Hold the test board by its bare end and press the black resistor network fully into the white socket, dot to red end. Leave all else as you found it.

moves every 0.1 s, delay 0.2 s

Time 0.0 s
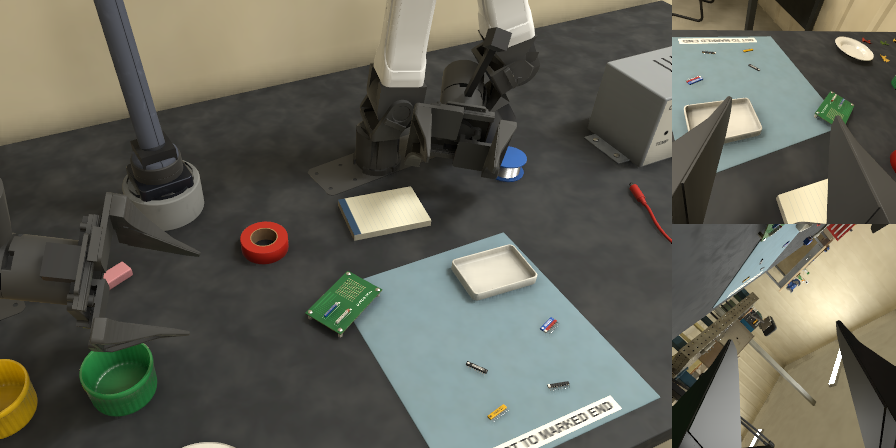C542 R466616357598522504509445583075 L539614405490524403401492508075

hold
L498498499501504497500
L496495497501509493500
L493493496502516487500
L491492495502521483500
L489494494503525479500
L488499494503527477500
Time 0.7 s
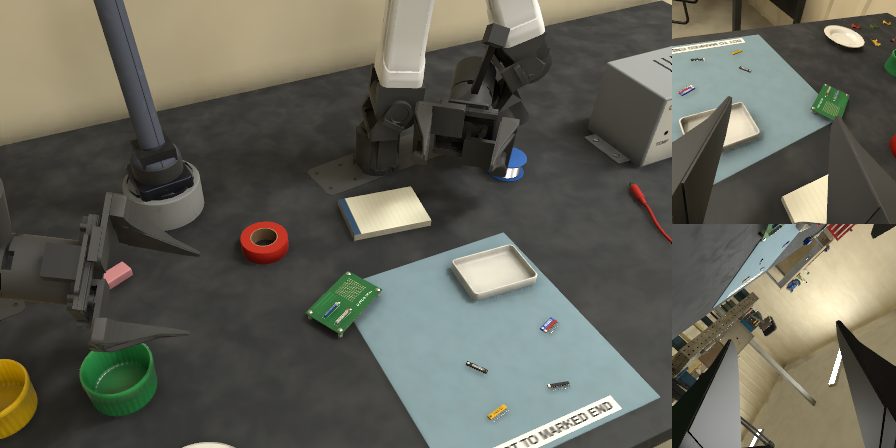C542 R466616357598522504509445583075 L537613404480527406402502521075

L489503494503528476500
L490504494503528476500
L491505494502528476500
L491507494500528476500
L490508494499529476500
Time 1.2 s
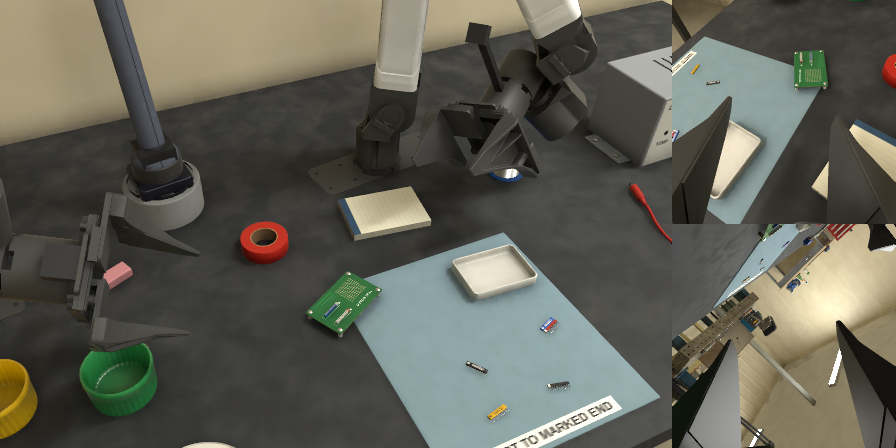C542 R466616357598522504509445583075 L532613400454542422427533560075

L491507494498529476500
L492507493496529476500
L494507493495528476500
L494507493494529476500
L494507493494529477500
